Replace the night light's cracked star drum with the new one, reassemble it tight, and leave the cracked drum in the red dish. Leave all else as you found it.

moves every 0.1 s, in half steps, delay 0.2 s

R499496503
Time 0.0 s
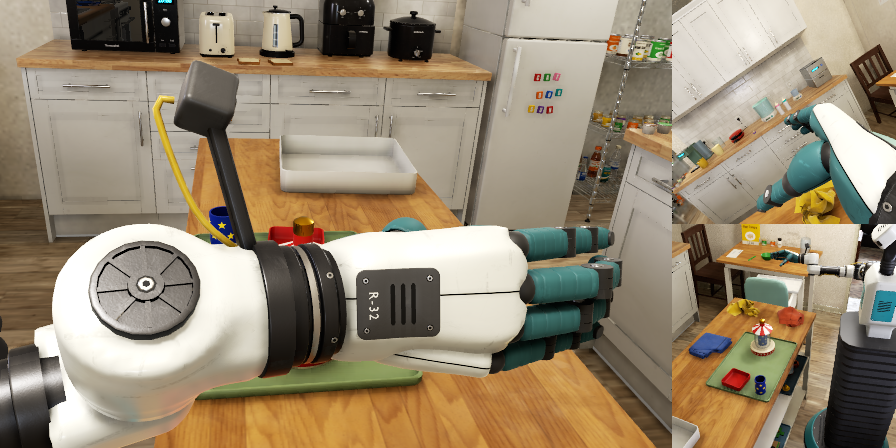C524 R527539334554522581584477450096t515488623i521606624m504606625r487607622l472604602e405550287

hold
Ri501500500r500489501l500498501
Ri502500500m501500500r500458494l502476507
Rm502500500r502436467l506446496
Rm502500500r503447447l507438468
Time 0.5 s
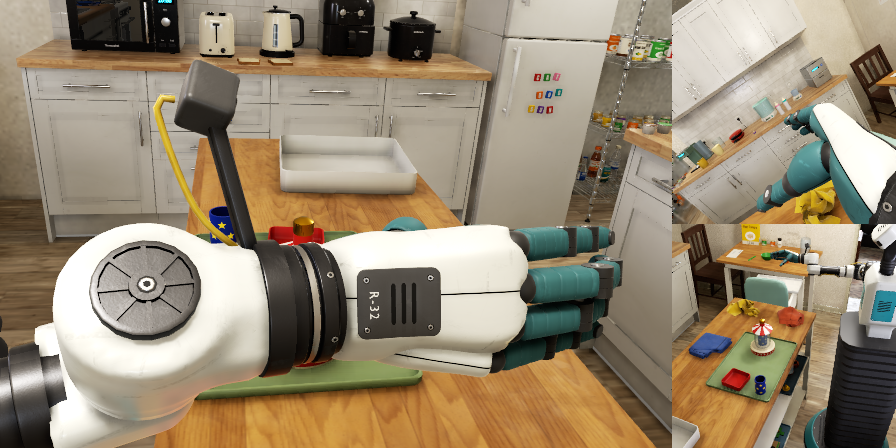C524 R527539334554522581584477450096t515488623i522605624m504606625r487601622l472603603e405550287

Ri501500500r502474452l504460454
Rl502486464
Rl501500485
Rr500501497l501500497
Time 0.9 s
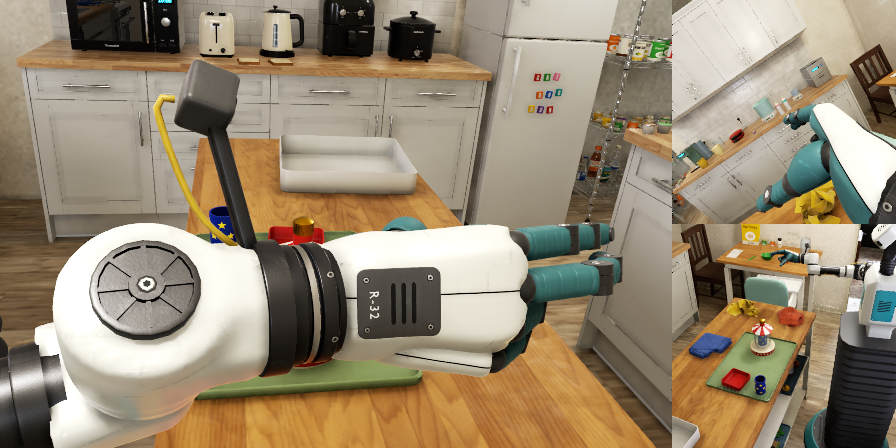C524 R527539335554522581584477450096t515488623i523605624m506606625r490539571l478538570e405550287

Rl501500498 B499503502
B498511509
Rl500500498 B495523518
Rl500500498 B492534527
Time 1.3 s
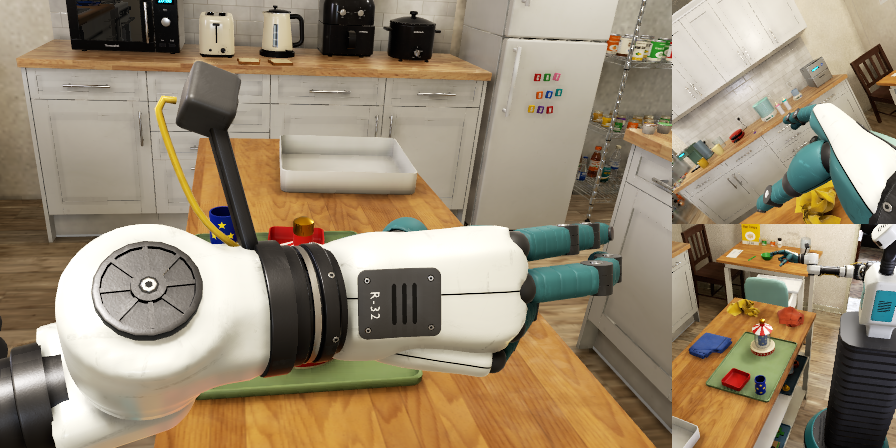C524 R527539335554522581584477450096t515488623i524605624m506606625r490540566l479539563e405550288

B489543534
Rl500500498 B487552541
B486557545
B485559547
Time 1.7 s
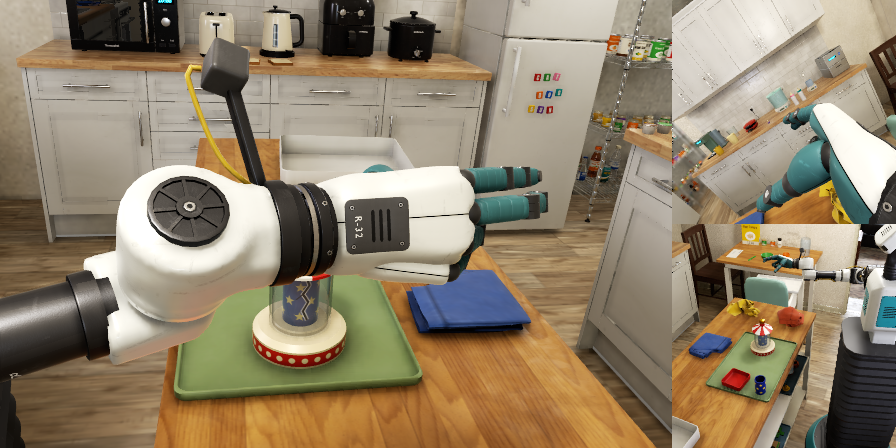C524 R523539364547522586588477458096t515488623i524605624m506606625r490540566l479539561e405550302

B485559548
B485557546
B486554543
B488547537
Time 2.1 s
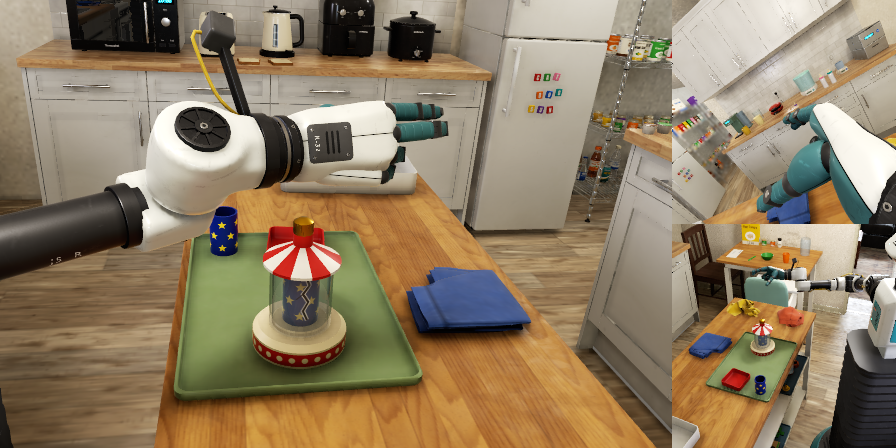C524 R512539408535522591593477470096t515488623i524605624m506606625r490540566l478539560e403550330

B491538531
B493528523
B496517514
hold
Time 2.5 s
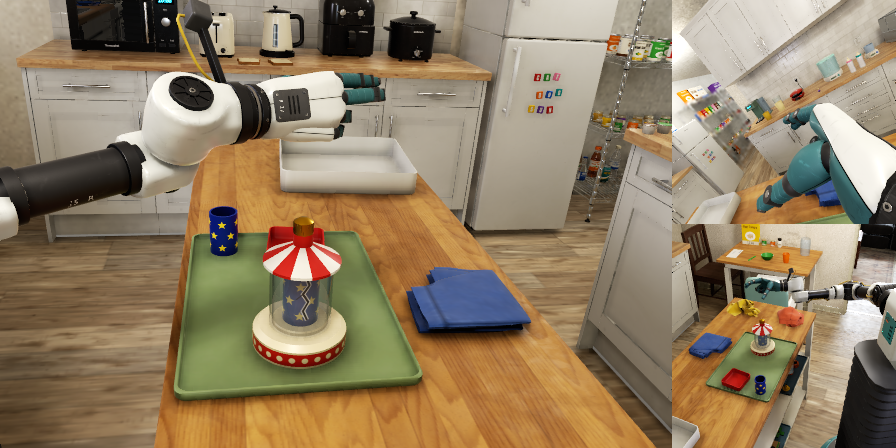C524 R498538440525522594595477480096t515488623i524605624m506606625r490540566l478539560e399550353

hold
hold
hold
hold
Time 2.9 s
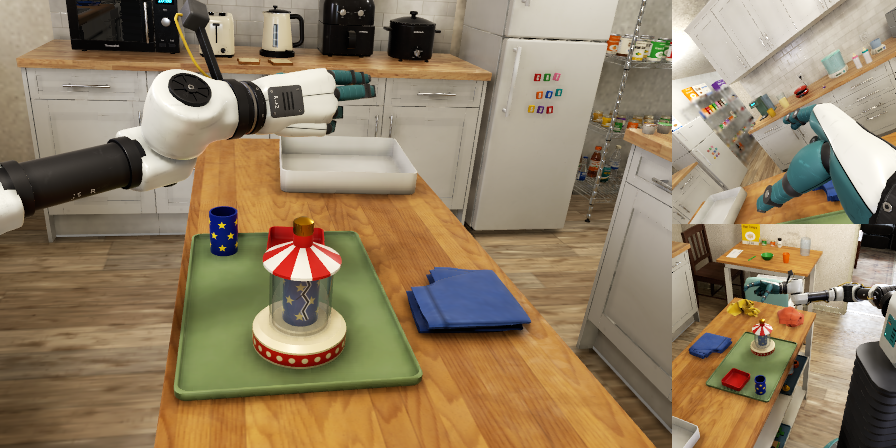C524 R497539444524522595595477481096t515488623i524605624m506606625r490540566l478539560e398550358

hold
hold
hold
hold
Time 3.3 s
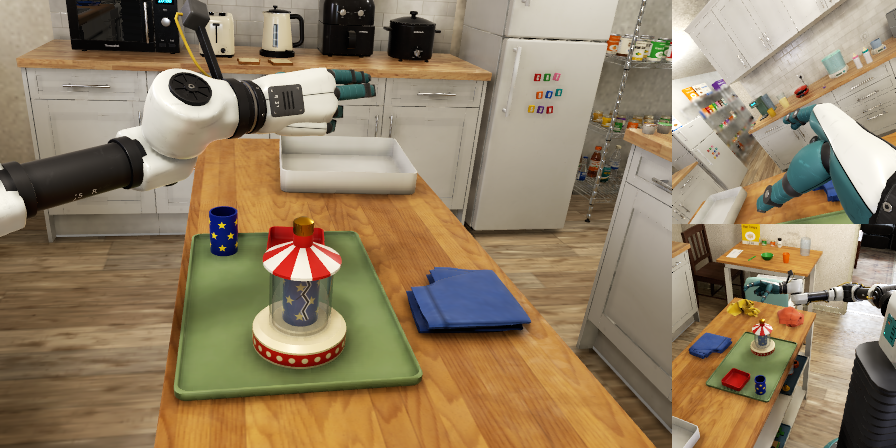C524 R497539444524522595595477481096t515488623i524605624m506606625r490540566l478539560e398550358

R504496498495502498500t500508501i500489501m500492500
R507494497490504496500t500512501i500485501m500488500
R515494494481508495500t500513501i500486500m500488500
R520498491472514495500t500512500i500489500m500488500
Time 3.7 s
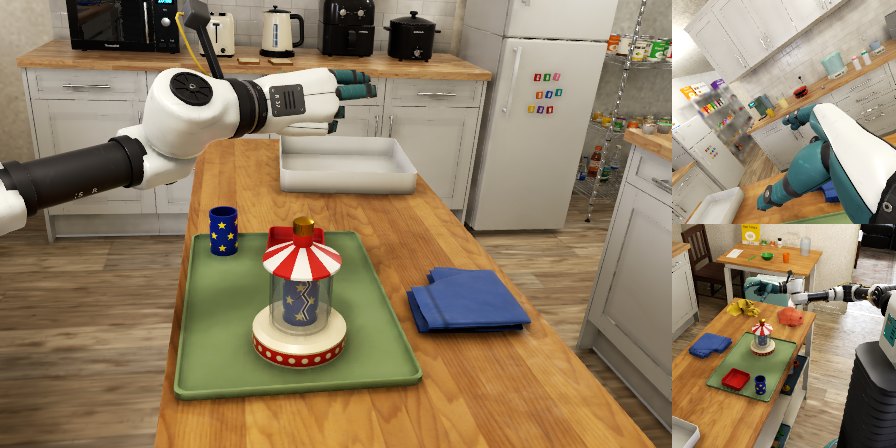C524 R498539444525524594595476481094t515492624i524599625m506602625r490540566l478539560e398550358

R521504489465516495500t500513500i500488500m500488500
R519508490461518499500t500513500i500494500m500488500
R516510491459520505500t500506500i500495500m500494500
R509512492458522509500t500504500i500497500m500495500
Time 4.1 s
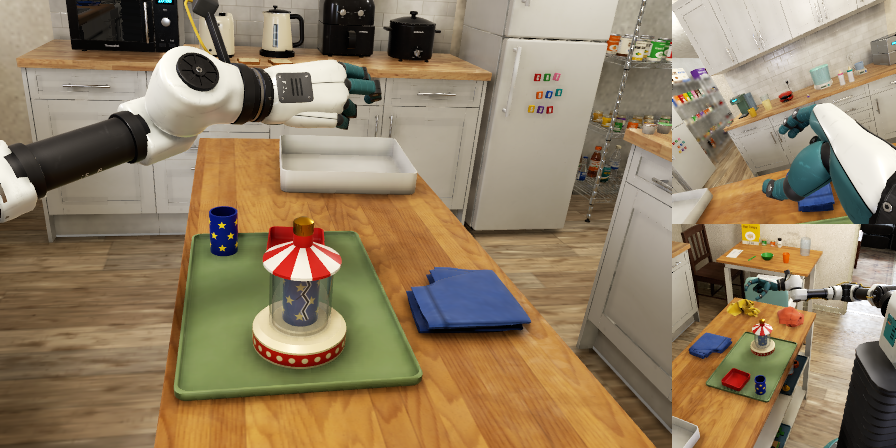C524 R502540441534542584592468478062t515508624i524583625m506587625r490540566l478539559e400550360

R506512493460522513500i500498500m500498500
R504514494460524517500t501514499i500493500m500493499r500500498l501501498
R500516496462526523500t500505500i500497500m500497500r501500500l501501500
R497518497463526526500t501515498i499492499m500492498r500500498l501501498
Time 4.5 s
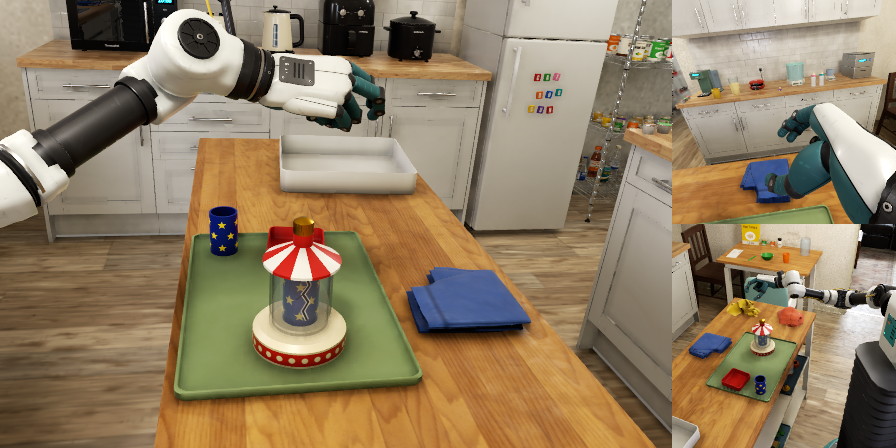C524 R505544438541566562591468473052t515513624i524579625m506581625r490540566l478539559e403557370

R493520499465528530500t499494500i500503500m500502500r500500501l500500501
R490524498467530534500
R486528497470534537500
R481530497475534539500r500500501
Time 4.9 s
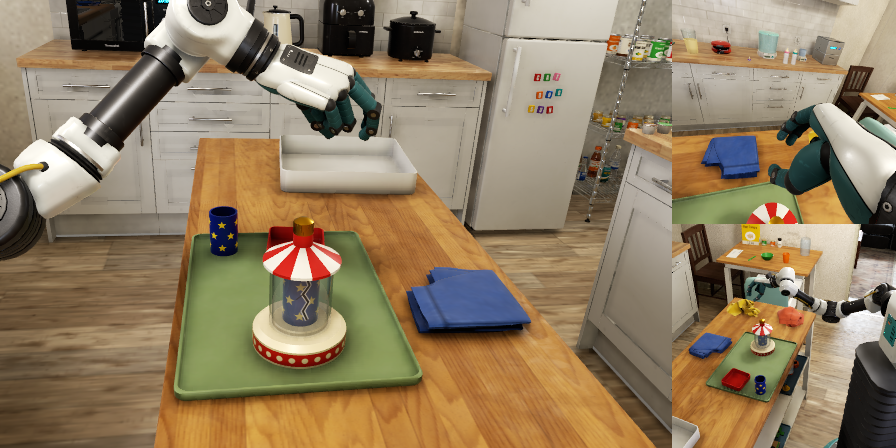C524 R505549436537584539591477465035t516524623i523574625m506575624r490540564l479540558e410565394

R477534497479536542500
R474540496481538543500
R471548499484536539500
R471550499488530533500
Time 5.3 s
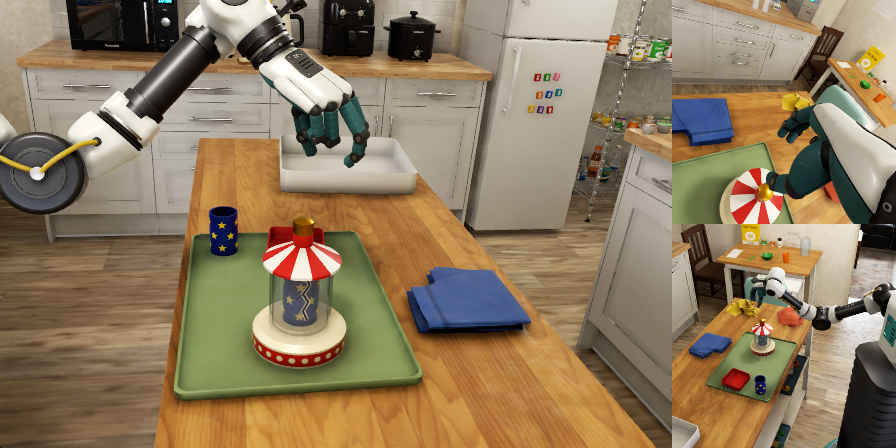C524 R500557435513598514583497444049t515515624i524579625m506579625r490540566l479539559e414562418

R480542498494520522500
R488530498497510512500
R493516499
hold
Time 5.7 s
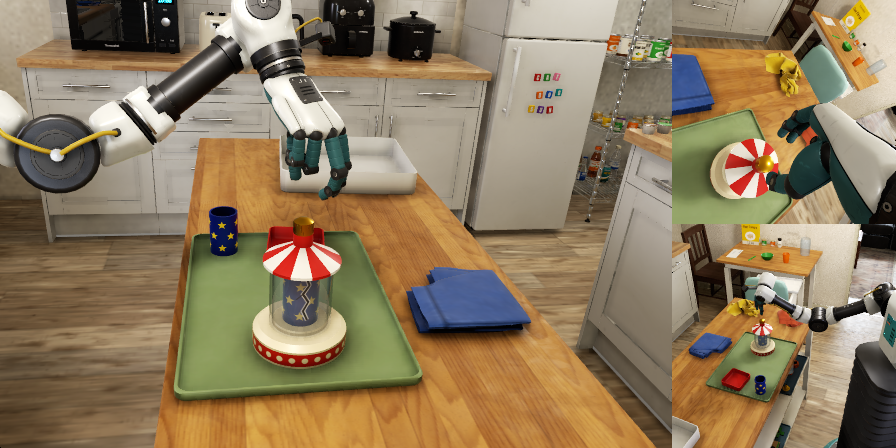C524 R495567435495600507570509429049t515515624i524579625m506579625r490540566l479539559e414559428

hold
hold
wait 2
R496492500
hold
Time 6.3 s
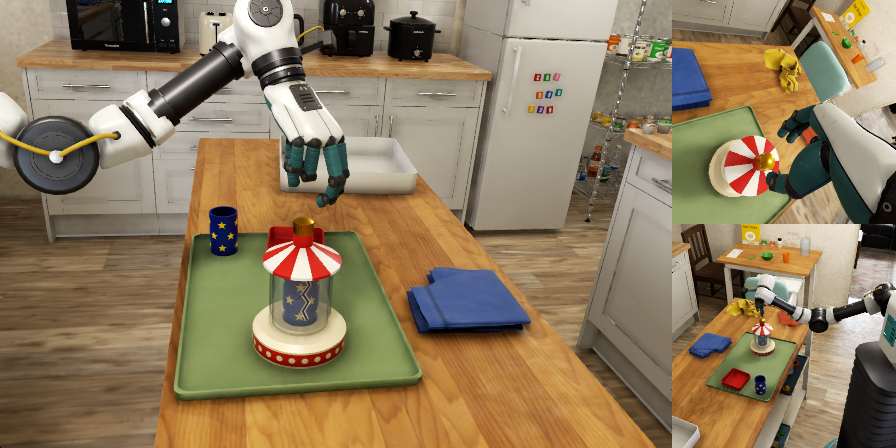C524 R495569435493600506570509429049t515515624i524579625m506579625r490540566l479539559e414559428

hold
hold
R496508500498498494500t500505500i500495500m500496500
R493522499494496492500
